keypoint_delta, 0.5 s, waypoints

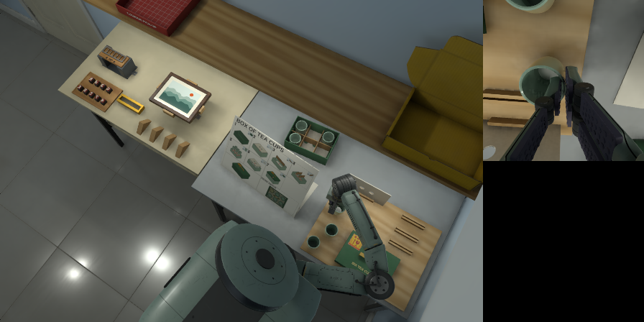R 275 1677 497, 0 100 0, -88 0 47, 4. Base. Camera 1763, -6 92 39, 100 7 0

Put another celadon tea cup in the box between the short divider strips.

R493436624501499510505500492 B500500500
